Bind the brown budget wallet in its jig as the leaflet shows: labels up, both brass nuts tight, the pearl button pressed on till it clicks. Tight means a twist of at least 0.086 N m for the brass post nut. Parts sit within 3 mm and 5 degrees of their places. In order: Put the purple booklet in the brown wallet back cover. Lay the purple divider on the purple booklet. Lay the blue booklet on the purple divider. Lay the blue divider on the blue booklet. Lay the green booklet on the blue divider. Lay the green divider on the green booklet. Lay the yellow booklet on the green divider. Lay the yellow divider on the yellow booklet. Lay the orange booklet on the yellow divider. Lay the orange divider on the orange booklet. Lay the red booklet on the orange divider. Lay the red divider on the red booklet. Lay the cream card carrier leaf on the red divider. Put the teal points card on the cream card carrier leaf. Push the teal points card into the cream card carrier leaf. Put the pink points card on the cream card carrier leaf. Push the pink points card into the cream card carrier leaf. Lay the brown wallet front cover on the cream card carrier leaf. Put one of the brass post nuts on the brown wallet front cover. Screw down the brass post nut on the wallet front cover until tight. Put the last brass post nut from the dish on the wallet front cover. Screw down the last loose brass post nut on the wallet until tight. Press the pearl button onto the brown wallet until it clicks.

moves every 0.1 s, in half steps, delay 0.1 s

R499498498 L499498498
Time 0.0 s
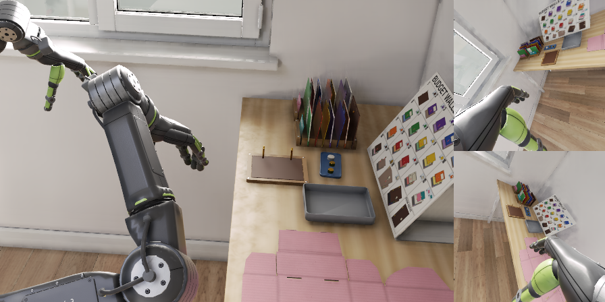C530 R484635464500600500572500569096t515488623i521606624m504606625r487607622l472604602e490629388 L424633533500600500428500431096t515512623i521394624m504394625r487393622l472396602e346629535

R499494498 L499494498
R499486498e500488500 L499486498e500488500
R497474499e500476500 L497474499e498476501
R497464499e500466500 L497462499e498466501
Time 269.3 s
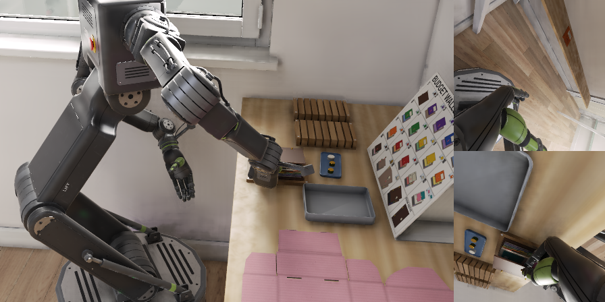C530 R545691565524511596485599493000t515539625i517552626m507545563r490543556l478542551e493607488 L478748621503507400445417492096t515512623i521394624m504394625r487393622l472396602e397684663

R500498500487500501500t500499500i500501500
R497498499481500501500t500498500i500502501
R497496499472500500500t500496500i499504501
R500496494466500501500t500495499i498509500m500499503r500499502l500499501
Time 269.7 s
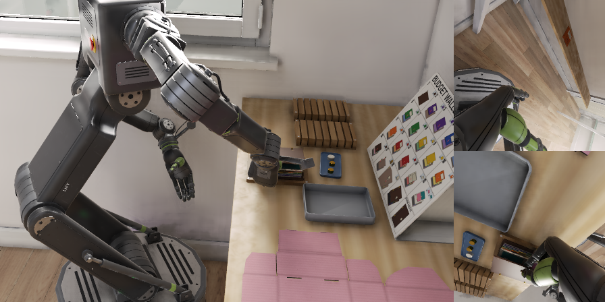C530 R544691564524521595484597482000t515536625i517552626m507545563r490543556l478542551e493605488 L478748621503507400445417492096t515512623i521394624m504394625r487393622l472396602e397684663

R501494491464500502500m500499507r500497503l500499504
R501490487464500502500t500501500i499504499m500499508r500498506l500499503
R500486485464500502500i500502499r500499504l501499506
R504478488465498499500i500499500m500501503
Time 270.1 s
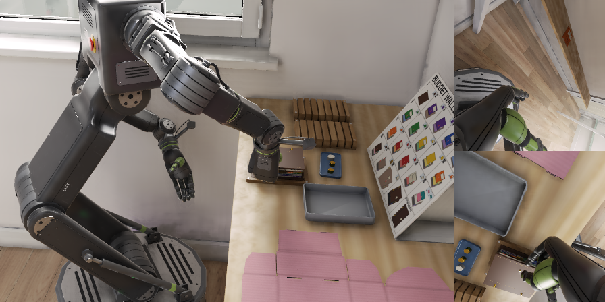C530 R544690561523546586484589457003t515534625i516560626m507543570r490540560l478540554e493602489 L478748621503507400445417492096t515512623i521394624m504394625r487393622l472396602e397684663

R506474493467492498500i500498500m500500502r500501504
R510472503469486497500m500500502l500500502
R513470512471480497500r500500502
R519474520473478496500m500500502r500500502l500499501
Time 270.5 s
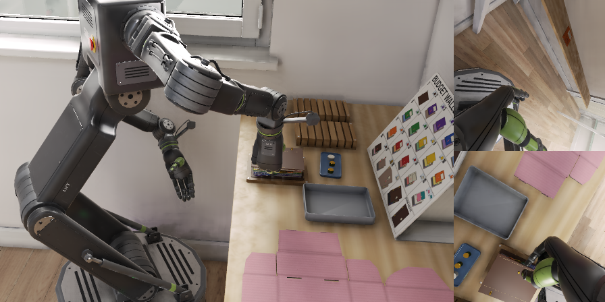C530 R546685560517567573491574434000t515536625i516558625m507544573r490541565l479540559e496603490 L478748621503507400445417492096t515512623i521394624m504394625r487393622l472396602e397684663

R521478526473476496500r500499501
R524482527474476495500
R524486527474476493500
R525488529472476494500
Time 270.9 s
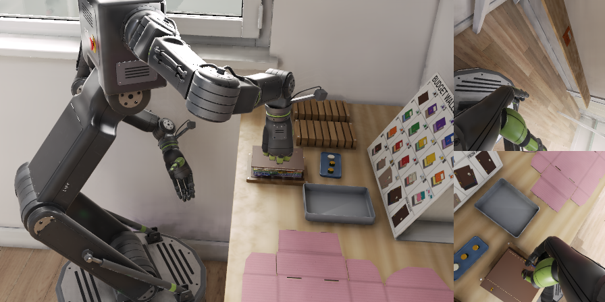C530 R550682564508578562505562422000t515536625i516557625m507544574r490540566l478539560e504608493 L478748621503507400445417492096t515512623i521394624m504394625r487393622l472396602e397684663

R525490531473476496500
R525494531474476495500
R523494532474476493500
R523494530472476494500e552522548
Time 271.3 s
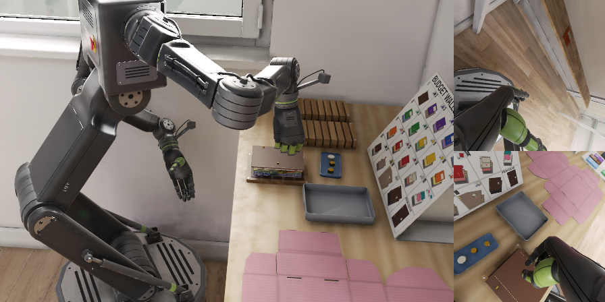C530 R556680570501590544524542413000t515536625i516557625m507544574r490540566l478539560e518618504 L478748621503507400446416492096t515512623i521394624m504394625r487393622l472396602e397684663

R523496530473476496500
R525496531473476496500
R523498532474476493500
R523498530474476493500
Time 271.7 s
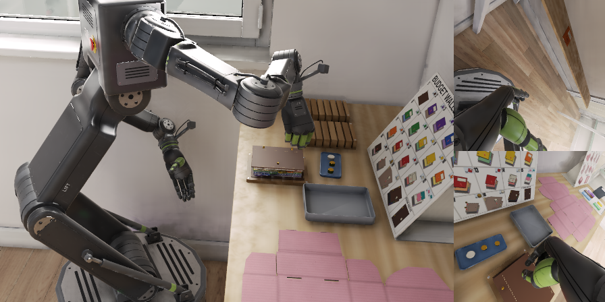C530 R561680575498596527540525412000t515536625i516557625m507544574r490540566l478539560e526621512 L478748621503507400446416492096t515512623i521394624m504394625r487393622l472396602e397684663

R520500529474478495500
R520498529474478495500
R518500527476480494500e529494546
R515498520483484496500e521490537
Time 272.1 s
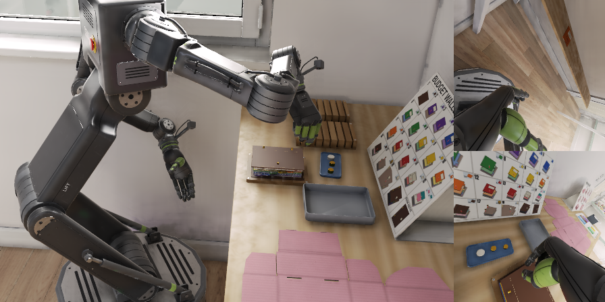C530 R566681580498600505556505418000t515536625i516557625m507544574r490540566l478539560e536623526 L478748622503507400446416492096t515512623i521394624m504394625r487393622l472396602e397684663

R509498511490490497500e512488519
R502498506495496498500e506494510
hold
hold
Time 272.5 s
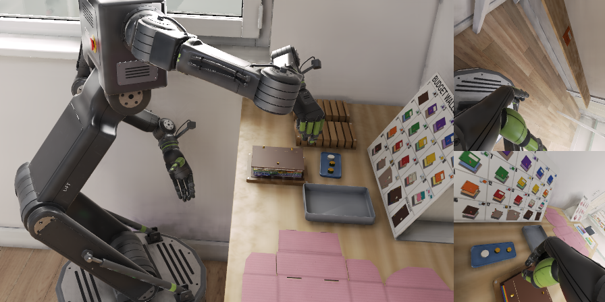C530 R567680582500600500560500420000t515536625i516557625m507544574r490540566l478539560e537622529 L478748621503507400446416492096t515512623i521394624m504394625r487393622l472396602e397684663

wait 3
R496498501
hold
hold
R498498501
hold
hold
R498498501t500495501i499507502
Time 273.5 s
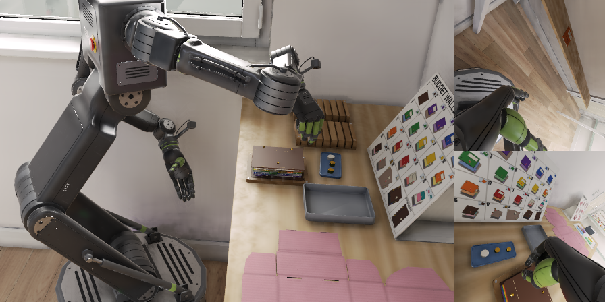C530 R567681582500600500560500420000t515536625i516557625m507544574r490540566l478539560e537622529 L478748622503507400446416492096t515512623i521394624m504394625r487393622l472396602e397684663

Rt500481503i499523503
Rt500464501i498538500
Rt501459497i500539496
Rt501470495i501526495
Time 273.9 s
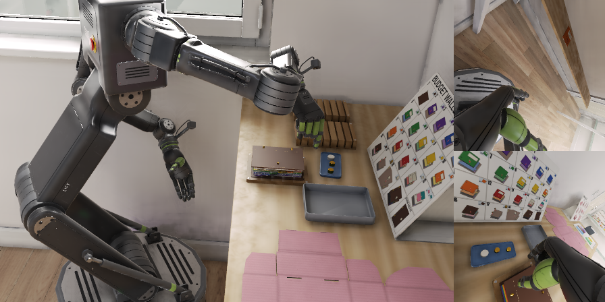C530 R567681582500600500560500420040t515511627i514587628m507544574r490540566l478539560e537622529 L478748622503507400446416492096t515512623i521394624m504394625r487393622l472396602e397684663

hold
hold
hold
hold
hold
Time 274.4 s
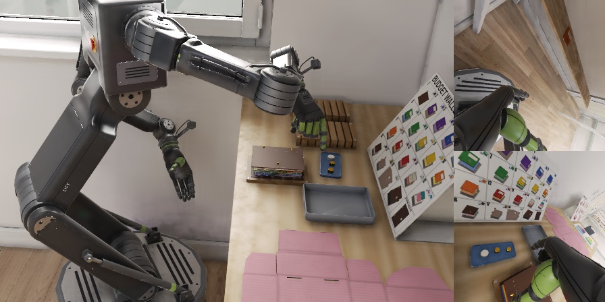C530 R567681582500600500560500420071t515488623i515605623m507544574r490540566l478539560e537622529 L478748622503507400446416492096t515512623i521394624m504394625r487393622l472396602e397684663

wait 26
R508496499500498500500t500508502i500493502
R519496494500496500500t500516500i500481496e501484497
R535502490500494500500t500517497e501480497
R547514488500492500500t500513493i500486489e500486496
R553532487500490500500t500512485i501488486e499502496
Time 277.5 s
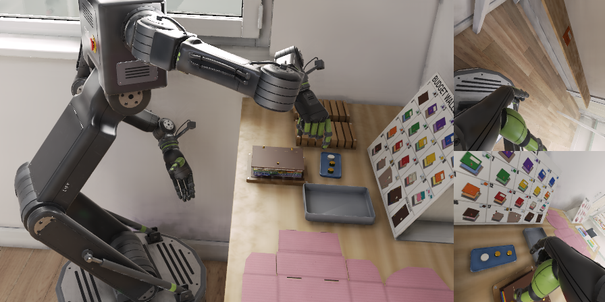C530 R573681580499600500563501422045t516505622i515586620m507544574r490540566l478539560e537619528 L478748622503507400446416492096t515512623i521394624m504394625r487393622l472396602e397684663

R549548487499488498500t500511486i501489489
R535556490499490498500t501512490i501490494
R522558496500492500500t501511496i501492499
R513548499502494499500t501506499
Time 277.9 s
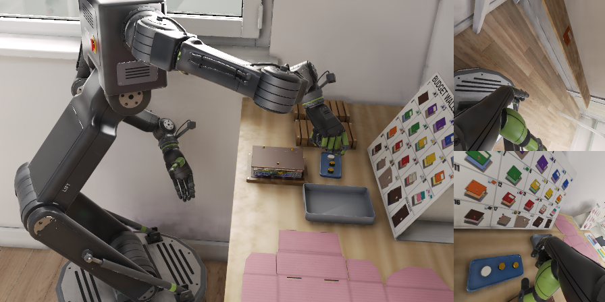C530 R582692577499600500568500427024t516519607i517572608m507544574r490540566l478539560e537622529 L478748621503507400446416492096t515512623i521394624m504394625r487393622l472396602e397684663

R504536500501496497500t501507500i501495500
R500524500t499498499i500498499
R498512501500498500500t500499500i500498500
R498504501t500501500
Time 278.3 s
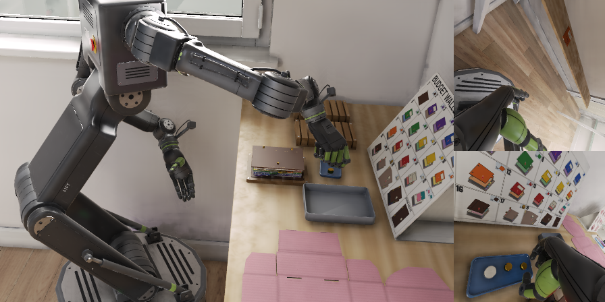C530 R584699577500600500570500429015t517525607i517567608m507544574r490540566l478539560e537625530 L478748622503507400446416492096t515512623i521394624m504394625r487393622l472396602e397684663

hold
Rt500502500
Rt500502499i500497499m500500499l500500499
Ri500500499m499500500l501500500
Ri500501500
hold
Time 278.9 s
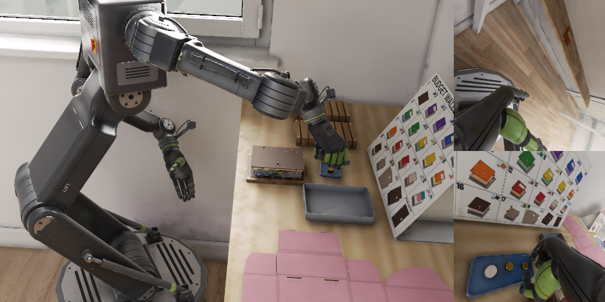C530 R584700577499600500571501429012t517528606i517566607m506544574r490540566l479539559e537625530 L478748622503507400446416492096t515512623i521394624m504394625r487393622l472396602e397684663

hold
R500500500
R502504499
R502506499
R502508499
R500510500
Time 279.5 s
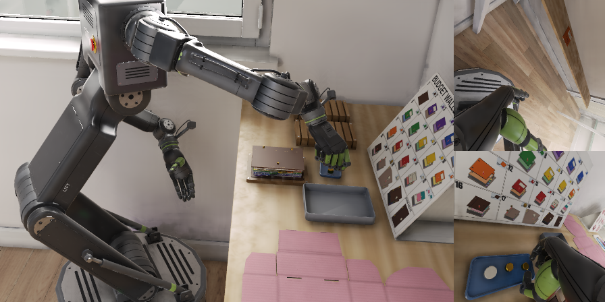C530 R584702576499600500571501429013t517528606i517567608m506544574r490540566l479539559e537626530 L478748621503507400446416492096t515512623i521394624m504394625r487393622l472396602e397684663

R499510503
R499508503
R498506501
R498506501
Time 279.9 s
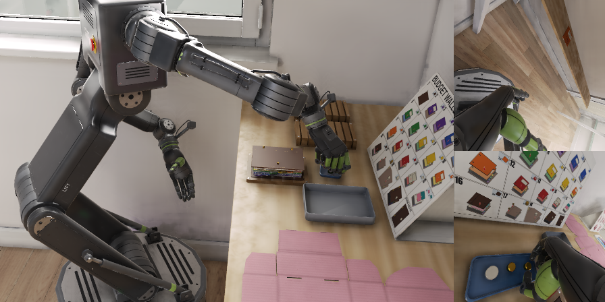C530 R584704576499600500571501429013t517528606i517567608m506544574r490540566l479539559e537627530 L478748622503507400446416492096t515512623i521394624m504394625r487393622l472396602e397684663

R498506501
R498506501
R498504501
R498498501
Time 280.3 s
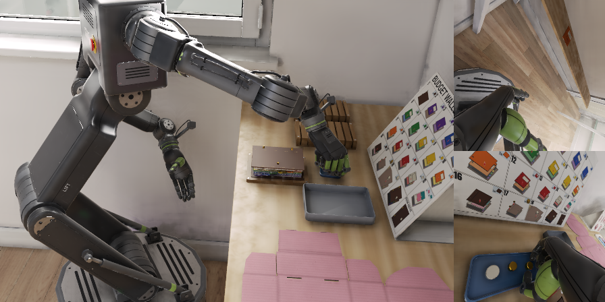C530 R584706576499600500571501429012t517528606i517566608m506544574r490540566l479539559e537627531 L478748621503507400446416492096t515512623i521394624m504394625r487393622l472396602e397684663

Rt501500501i500499500
hold
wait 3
R497498503t500504500i500496500
R497496503501500497500t500505500i501495500
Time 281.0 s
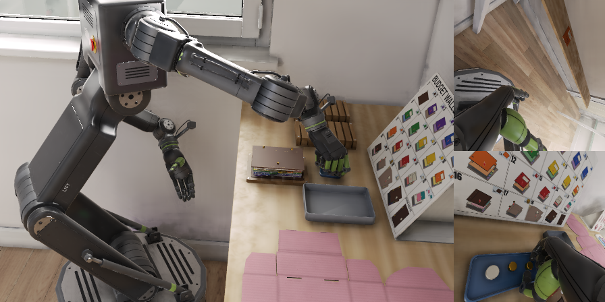C530 R584706576499600500571501429012t518528607i517566608m506544574r490540566l479539559e537627531 L478748622503507400446416492096t515512623i521394624m504394625r487393622l472396602e397684663

R497498503
Ri501495500
Ri500495500
Rt500498500i500499500
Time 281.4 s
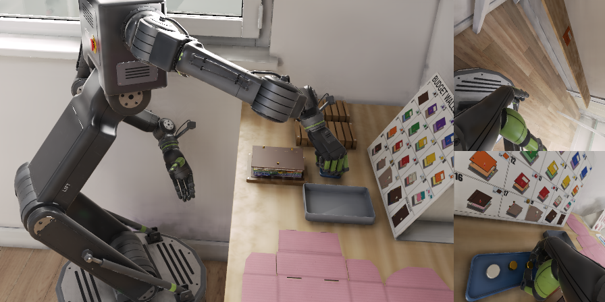C530 R584706577500600501571500429005t518532607i518560608m506543574r490540566l479539559e537627531 L478748621503507400446416492096t515512623i521394624m504394625r487393622l472396602e397684663

Rt500500498i500498498m500500499l500501499
Rt500504497i500497497m501500497r500500497l500500498
Rt501505497i501495497l500500497
Rm500500497r500500497l501500497
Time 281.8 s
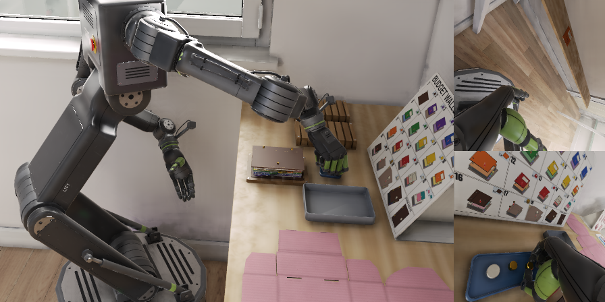C530 R584706577500600501571500429004t518533605i518559607m506544572r490540564l479539558e537627531 L478748622503507400446416492096t515512623i521394624m504394625r487393622l472396602e397684663

Rt500505499i501494498m500500497r500500497
Ri501493498m500500497r500500497l501501498
Rm500500497r500500497l500500498
R498494501t500505498i501493497m500500497r500500497l500500498
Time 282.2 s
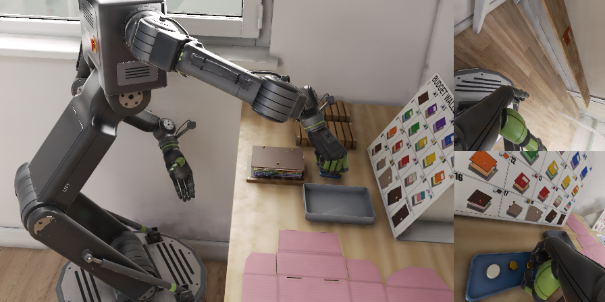C530 R584706577500600501571500429003t518533606i518559608m507544568r490540560l479540555e537627531 L478748622503507400446416492096t515512623i521394624m504394625r487393622l472396602e397684663

R498488501
R498478501t501506497m500500497r500501498l500501498
R496466501
R487452505
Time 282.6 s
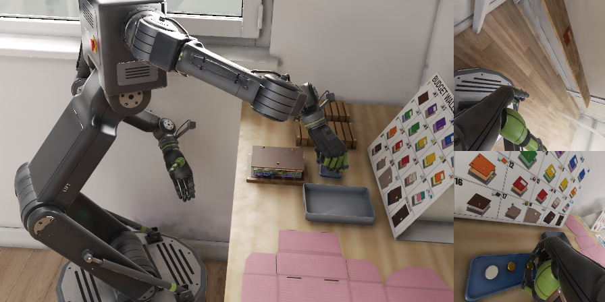C530 R584702577500600501571500429003t518533606i518559608m506544565r491541558l479540552e537626529 L478748621503507400446416492096t515512623i521394624m504394625r487393622l472396602e397684663

R473442509m500501498r499501499l500501499
R453442517
R435452522
R422468525r500501499l500501499
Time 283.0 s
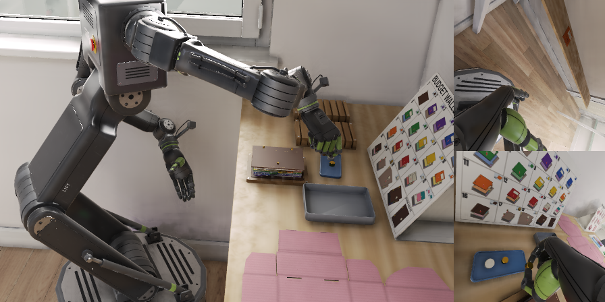C530 R575690580501600501571500429004t518533606i518559608m506545563r490541557l478541551e536622527 L478748622503507400446416492096t515512623i521394624m504394625r487393622l472396602e397684663

R417482529498500501500
R421498529
R432508523
R453512517e506508515
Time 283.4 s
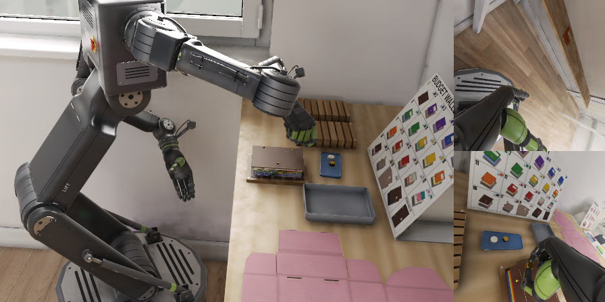C530 R560689585501600500571500429004t518533606i518559608m506545563r490542556l478542551e537623529 L478748622503507400446416492096t515512623i521394624m504394625r487393622l472396602e397684663

R474510510e505502513
R487506505e503500507
Re501498504
hold
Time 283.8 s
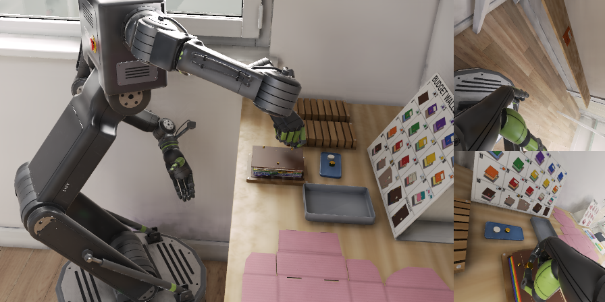C530 R555691586500600500571500429004t518533606i518559608m506545563r490542556l478542551e538624531 L478748622503507400446416492096t515512623i521394624m504394625r487393622l472396602e397684663

hold
hold
R501500504
R504502505
R507504506
